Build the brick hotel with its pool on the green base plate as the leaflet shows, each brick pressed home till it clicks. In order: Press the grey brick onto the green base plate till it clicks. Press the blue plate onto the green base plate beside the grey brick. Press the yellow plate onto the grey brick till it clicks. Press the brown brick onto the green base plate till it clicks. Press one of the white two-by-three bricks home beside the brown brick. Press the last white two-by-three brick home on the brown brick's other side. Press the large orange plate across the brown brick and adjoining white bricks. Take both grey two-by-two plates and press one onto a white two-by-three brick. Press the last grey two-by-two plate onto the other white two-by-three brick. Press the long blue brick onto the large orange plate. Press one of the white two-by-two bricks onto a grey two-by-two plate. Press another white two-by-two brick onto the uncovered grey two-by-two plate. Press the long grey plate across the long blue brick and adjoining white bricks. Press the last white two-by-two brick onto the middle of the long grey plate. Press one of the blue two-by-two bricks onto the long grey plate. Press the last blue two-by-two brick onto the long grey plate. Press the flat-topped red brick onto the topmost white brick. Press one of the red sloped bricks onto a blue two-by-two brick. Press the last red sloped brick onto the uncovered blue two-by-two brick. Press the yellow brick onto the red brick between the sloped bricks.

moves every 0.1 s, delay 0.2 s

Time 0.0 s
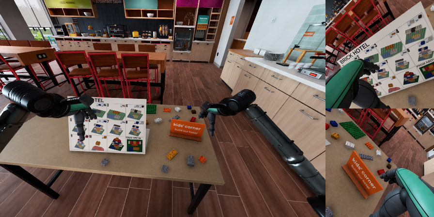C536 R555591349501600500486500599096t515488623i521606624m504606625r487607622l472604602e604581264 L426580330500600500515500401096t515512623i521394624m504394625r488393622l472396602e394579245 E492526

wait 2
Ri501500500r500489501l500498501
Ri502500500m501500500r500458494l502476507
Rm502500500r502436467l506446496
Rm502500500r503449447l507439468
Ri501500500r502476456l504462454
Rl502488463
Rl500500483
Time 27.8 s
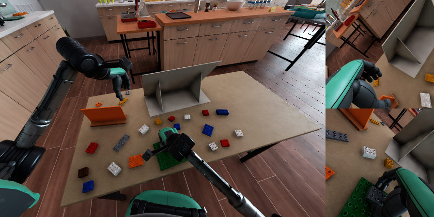C549 R502627306501600500469501595039t515519624i524574625m506574625r490541563l478540556e572602231 L457574339500600500489500401055t515488624i521418626m504418625r488418622l472415609e401576271 E507540

R500479500t500501500r500500502l500500502
R500485500r500499501
R500493500r500499501
hold
hold
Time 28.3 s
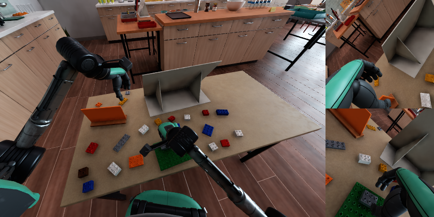C549 R502617306501600500469501595039t515520624i524574625m507574625r490541566l479539560e570602234 L457574339500600500489500401055t515488624i521418626m504418625r488418622l472415609e401576271 E507540

hold
Rt500496501i499505501m499496498
Rt500487502i497515502m499484488
Rt500476501i494524501m499471468
Rt500474498i493523498m500476459
Rt501480497i494517496m501488465
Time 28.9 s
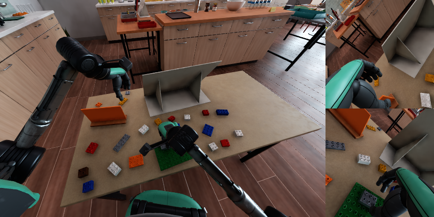C549 R502616306501600499469501595046t515512626i522584627m506562617r490540566l479539560e570602234 L457574339500600500489500401055t515488624i521418626m504418625r488418622l472415609e401576271 E507540

Rm501498484
Rt500496499m501499494
Rm500500496
R503500501500499500500t500503501i500497501 L500499501
R517502506500494500500t500508502i500491501 L497496504500496500500
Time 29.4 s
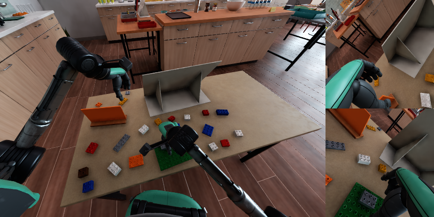C549 R502616306501600500469501595070t515488623i515603625m506543577r490540566l479539560e570602234 L457574339500600500489500401055t515488624i521418626m504418625r488418622l472415609e401576271 E507540

R533505513500488500500t500511501i500488500 L494493509500492500500
R546508518500484501500t500512500i500490497 L491493515500488500500
R552509521500482501500t500509498i500491490 L489496519500484500500
R554508521500481501500t500509493i500494492 L486498521500482500500
R555508521500481501500t500509489i500496492 L485499522500482501500
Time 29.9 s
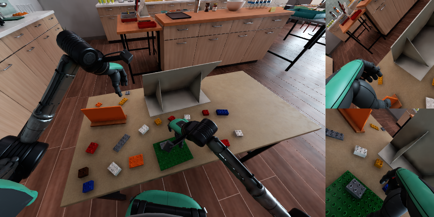C549 R516619311501600500453501588050t515501624i516589624m506544574r490540566l479539560e581599234 L454572344500600500502500400055t515488624i521418626m504418625r488418622l472415609e402575274 E507540

R555508521500481501500t500504494i500496493 L485501522500482501500
R555508521500482501500t499504493 L486504522500482500500
R553508521500482501500t500503499i500498500 L486509522500481500500
R551508520501482500500t500508497i500495500m500500498r500500498l500500498 L486514522501481501500
R543507517501485500500t500501499i500499499m500499500r499500500l500500499 L486520522501482501500
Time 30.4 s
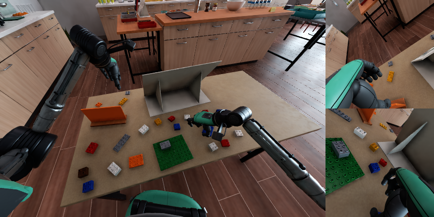C549 R547624323500600500423501564035t515512613i516580612m506544574r490540566l479539560e603585235 L446574357500600499538499407055t515488624i521418626m504418625r488418622l472415609e408572280 E507540

R533505513500489500500t500503499i500496497m500500499r500500499 L486526522500482500500
R517502507500493500500t500505500i500494498m500500497r500500497l501501498 L486532522500482500500
Rt500498497i500503500m500500501r500500501l501500501 L486537522501482500500
L486541521501482500500
Rt500495498i499506501r500500502l500500502 L486544520501482501500
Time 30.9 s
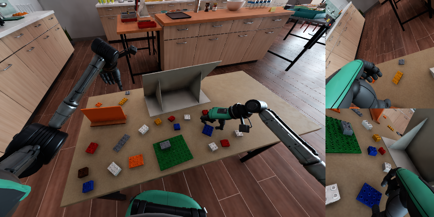C549 R561626329500600500413500549026t515518613i516574610m506544572r490540564l479539558e605581239 L439586367500600499563499423055t515488624i521418626m504418625r488418622l472415609e412574282 E507540

L486547521500482501500e516503506
L487547521500483500500e518500508
L488542519501484500500
L490536515501487500500
L493527510501491500500
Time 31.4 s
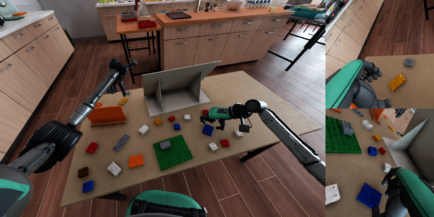C549 R561626329500600500413500549034t515513610i515581611m506543574r490540566l479539560e605581239 L431612379500600499586499449055t515488624i521418626m504418625r488418622l472415609e423575287 E507540

L497518505
L499508502501498501500
hold
hold
hold
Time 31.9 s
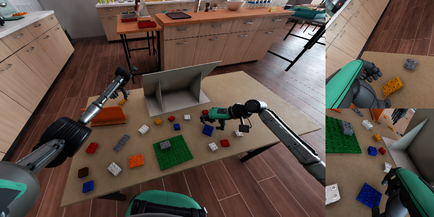C549 R561626329500600500413500549034t515513610i515581611m506543574r490540566l479539560e605582239 L429620382500600500590500457055t515488624i521418626m504418625r488418622l472415609e428575288 E507540

R499511499
R498521498
R498523498
R500517499500501500500t501503497i501498496
R500511499t501505496i501495496
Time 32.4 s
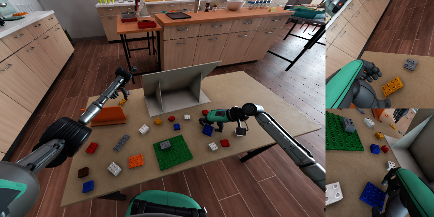C549 R560631329500600500413500549034t515513610i515581611m506543574r490540566l479539560e604583239 L429620382500600500590500457055t515488624i521418626m504418625r488418622l472415609e428575289 E507540

R500505499
R500502500t500504499i500496500
R500502500i500499500
Ri500497499m500500499r500500499l500500499
R500502500t500504499i500496498m500500497r500500497l500500497
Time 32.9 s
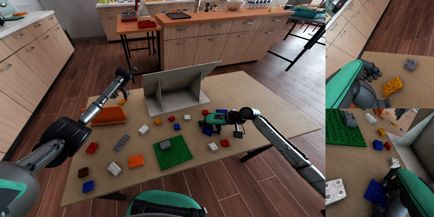C549 R560636328500600500413500550027t516518607i516576608m506543574r490540566l479539560e603584238 L429620382500600500590500457055t515488624i521418626m504418625r488418622l472415609e428575289 E507540

Ri501495499
Rt500505499m500500497r500500497
Rm500500497r500500497l501501498
Rt500505499m500500497l501501498
Rt500506499i500494499m500500497r500500497l501501498
Rm500500497l500500498 Lt500502501i500497501m500505498r500501500
Ri501493499m500500497r500501497l500500498 Lt500510501i498489501m500518489r500516495l501506500
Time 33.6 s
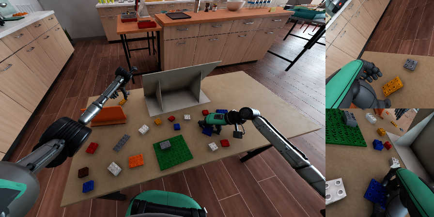C549 R560636329500600500413500550026t516518606i517576607m506543569r490540561l479540555e603584238 L429620382500600500590500457055t515488624i521418626m504418625r488418622l472415609e428575289 E507540

Lt500518500i496482499m501532472r501532480l504528494
Rm500500497r500501498l500501498 Lt500520498i495481497m502532460r502539457l506543475
Lt500514498m502519462r502526455l506537454
Ll502517459
Rm500501499r500501499l500501499 Ll501503479
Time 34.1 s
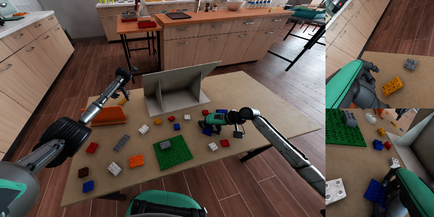C549 R560636329500600500413500550026t516518607i516576607m506544564r490541558l478541552e603584238 L429620382500600500590500457067t515508624i517398625m506454590r489457590l478453594e428575289 E507540

Lm500500497l500499493
R499500499 L500501500t500498501i499507502r500499495l500499497
R495494498499502500500r499501499 L500507500t500493501i499514502l500499497
R489487496499505501500 L500513501t500488501i500517497r500499497
R478486493498510502500 L500515500t500487501i500512495
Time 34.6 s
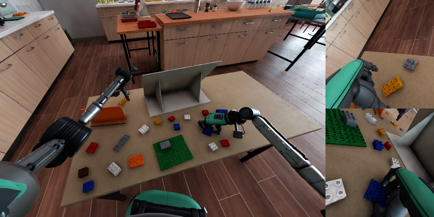C549 R560636328500600500413500550027t516518607i516576607m506544563r490542556l478542551e603584238 L429620382500600500590500457069t515511623i515398625m506456574r490460568l478461560e428575289 E507540

R467489489497515504500 L500512500i500510487
R460492486496518504500 L500507500i501511485
R460493485496519504500 Lt500499497i502510488
R460493486496519504500 Lt500495493i501503494
R460493486496519504500 Lt500490486i500502499
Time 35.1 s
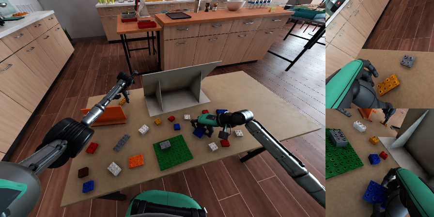C549 R545630323495600496428499569027t516518607i517575608m506544563r490543556l478542551e601586234 L429626382500600500590500457042t515497625i516422610m506456574r490460566l479461560e429576288 E507540

R460492486497519504500 Lt501489484
R460493485497519504500 Lt501490487
R463494486497518504500 Lt499500501i500503499
R467497488497516503500 Lt499494502i501509498m500500498r500500498l500500498
R478505493498510502500 Lt500497498i500501500m500501500r500500499l501500500
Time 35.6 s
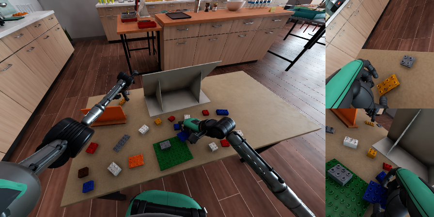C549 R524627316485599493456499590027t516518607i517575608m506544563r490543556l478542551e592594230 L429626382500600500590500457027t517483607i516426608m506456574r490460566l479461560e429576288 E507540

R490512497499504501500 Lt501490494i501505499m500500499r500500498l500500499
R498511499t501507498 Lt501487493i501508497m500500497r500500497l500500498
Lt500502499i499496501m500500501r500500501l500500501
R501501500500500500500 Li499493502
Lm500500502r500500502
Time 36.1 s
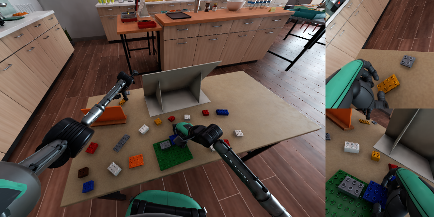C549 R517630313482598493468501595026t517518607i517575608m506544563r490543556l478542551e584599227 L429626382500600500590500457011t516472605i518435605m506456572r490460563l478461557e429576288 E507540

Lm500500501r500500501
R500499500
R499500499500500501500
R497503497501500503500
R496506496501499504500
R497506496501499503500
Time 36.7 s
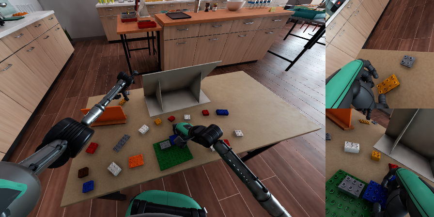C549 R516630313481598493468500595026t517519607i516576608m506544563r490543556l478542551e584599227 L429626382500600500590500457023t516480606i517427608m506457575r490460566l479461560e429576288 E507540

R498505498501499502500
R499504499
R499503499
hold
hold
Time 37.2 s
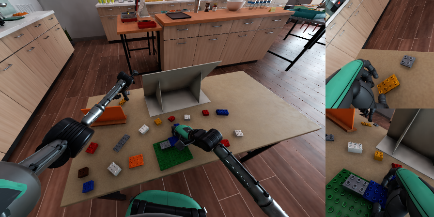C549 R515633312477597494466498594026t517519607i517576608m506544563r490543556l478542551e584599224 L429626382500600500590500457023t516480606i517427608m506457575r490460566l479461560e429576288 E507540

R500500500t500503499i500496499
R500499500t500501500i500499500
Rt499499500i500501500
R500498500t499498500i500502500
R500497500t499497501i500503500
R500497500m500499503r500499502l500499501
R500496500m500500506r501497503l501498505
R500494500t501505499i500497500m500499511r500498510l501497508
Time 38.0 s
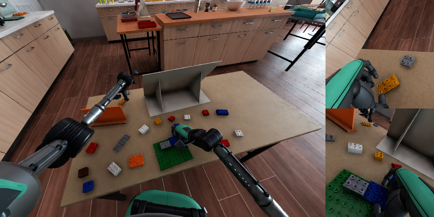C549 R515632312477597494467498594030t516516607i516578608m506544563r490543556l478542551e584599224 L429626382500600500590500457023t516480606i517427608m506457575r490460566l479461560e429576288 E507540

R499495500501500496500t501510499i500492500l501498507
R499497500502500491500t501510499i501489500m500500505r500500506
R498499500503500488500t501510500i502488500
R498500500504500487500t501506500i501495500
R498500500503500488500i500495500
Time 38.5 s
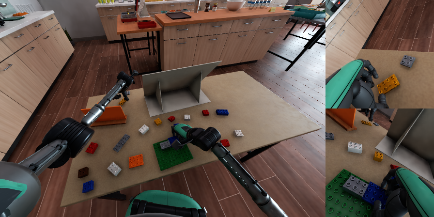C549 R515630312485599496467499594016t517525607i517570608m506543574r490540566l479539560e583599226 L429626382500600500590500457023t516480606i517427608m506457575r490460566l479461560e429576288 E507540

R499499501502500491500i500499500
Rt499495499i500496499m500500499r500500499l500500499
Rt499498500i500498500m500500501r500501500l501500500
Rt500500499i500499500m500500501l501500500
Rt500503499i500498499m500500499
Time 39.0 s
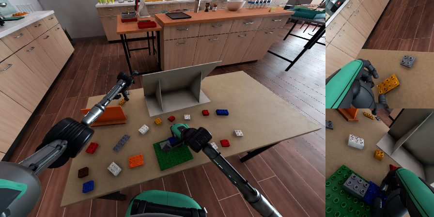C549 R515630312500600500467500594011t517528606i518563608m506543574r490540566l479539559e580600229 L429626382500600500590500457023t516480606i517427608m506457575r490460566l479461560e429576288 E507540

Rt500502500i500500499m500501500l499500500
Rt500501500i500498499
Rt500501501i500500501m500500501
R500502499t500501500i500499500l501500500
R500505499t500501500i500501500r500499500l501500500
R500509499500500499500
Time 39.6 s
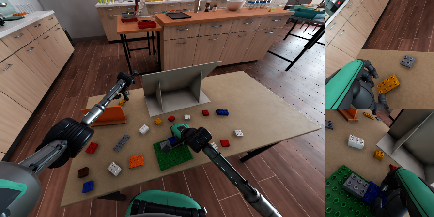C549 R515630313500600500467500594008t517530606i518562608m506544574r490541566l478539559e580600229 L429626382500600500590500457023t516480606i517427608m506457575r490460566l479461560e429576288 E507540

R501512499
R501516499498499499500
R501519499i499501502
R501522499497500499500i499501502
R501525498497500498500t501501501i500499501m500500498r500501499l500500499
